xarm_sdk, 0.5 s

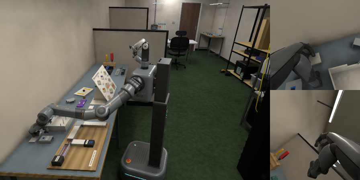R 369 -652 1195, 50 -72 -48, 48 -23 85, 31, tips 17 14 108, 27 79 110, 6 44 75, -13 40 67. L 638 586 831, 3 -28 -96, -87 -47 11, 31, tips 17 -14 108, 27 -79 108, 6 -44 75, -13 -41 67. Base. Camera -262 1305 1626, 26 -87 -42, -96 -29 2
right.set_servo_cartesian([369.4, -652.5, 1194.8, 119.4, 13.3, 42.2])
right.set_gripper_position(273)
right.move_thumb(17.2, 13.9, 108.1)
right.move_index(26.9, 78.7, 109.6)
right.move_middle(5.6, 43.6, 74.7)
right.move_ring(-13.1, 40.2, 67.0)
left.set_servo_cartesian([637.6, 586.1, 830.6, 173.4, -15.0, -59.8])
left.set_gripper_position(275)
left.move_thumb(17.0, -13.8, 108.5)
left.move_index(26.9, -78.8, 108.5)
left.move_middle(5.6, -43.9, 74.9)
left.move_ring(-13.1, -40.7, 67.1)
base.move(0.0, 0.0, 0.0)

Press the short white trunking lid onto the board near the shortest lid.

right.set_servo_cartesian([370.4, -651.9, 1195.0, 119.5, 13.3, 42.2])
right.move_thumb(17.1, 13.8, 108.1)
right.move_index(27.3, 79.2, 109.8)
right.move_middle(5.6, 43.8, 74.5)
right.move_ring(-13.2, 40.1, 66.9)
left.set_servo_cartesian([633.5, 578.4, 830.1, 172.6, -15.0, -59.7])
left.set_gripper_position(278)
left.move_thumb(16.9, -13.1, 108.9)
left.move_index(26.9, -79.0, 110.8)
left.move_middle(5.6, -43.1, 74.9)
left.move_ring(-13.3, -40.7, 66.3)
